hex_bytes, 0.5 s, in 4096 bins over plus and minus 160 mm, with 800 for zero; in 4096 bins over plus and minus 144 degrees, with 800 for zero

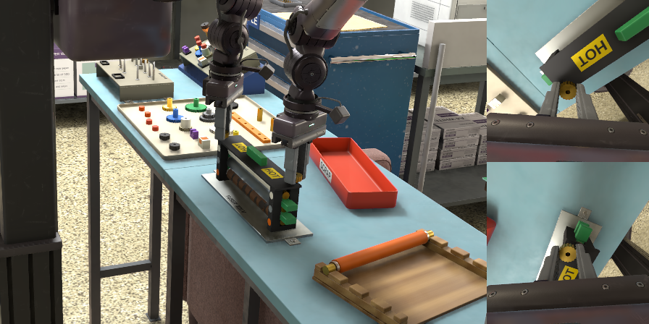R 134 589 1410, 0 100 0, -62 0 -78, 23. L -8 590 1624, 0 100 0, -30 0 -95, 23. Base. Camera 706, 2 37 93, 100 -6 0

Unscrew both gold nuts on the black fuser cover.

800800800800800698A788018067FE8007FF692A78800800800
